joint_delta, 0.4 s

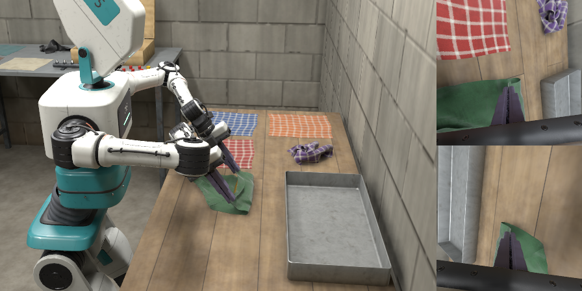R joints 89 10 -103 113 50 -91 22, 458 -1 49, 58 -5 -81, -81 8 -58, 2. L joints 82 60 -97 131 43 -70 -14, 478 207 48, 58 -6 -81, 81 -7 58, 2. Torso joints 328. Base. Camera 432 -1441 876, -1 91 -41, 100 1 0

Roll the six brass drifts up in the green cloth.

R490490484511477488523501 L480506489518452499523501 B500500500
